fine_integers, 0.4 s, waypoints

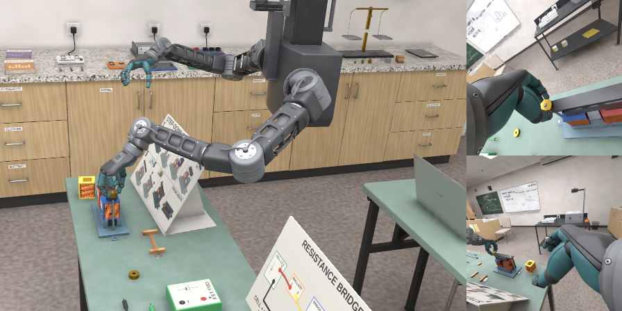R 542 -304 347, 6 72 -69, 95 17 25, 69, tips 15 5 124, 21 88 126, 4 89 125, -12 89 122. L 658 228 160, 3 2 -100, -90 -43 -3, 24, tips 15 -25 125, 23 -65 125, 6 -65 125, -10 -42 56. Base. Camera 690 1808 1024, -23 -88 -42, -97 22 8
54234,-30418,34727,-15361,-20420,-9199,6862,1482,498,12418,2078,8846,12575,368,8873,12546,-1214,8881,12185,65786,22848,16013,-26320,16609,-233,2440,1457,-2545,12463,2326,-6502,12459,588,-6468,12510,-995,-4249,5569,0,0,0

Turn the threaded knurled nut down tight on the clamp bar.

54264,-30389,34734,-15359,-20416,-9204,6857,1484,491,12415,2079,8830,12576,369,8866,12548,-1210,8877,12188,65846,22947,15983,-26290,16655,-198,3801,1456,-1914,12368,2296,-7180,12476,587,-7237,12508,-995,-3949,6169,3,7,0
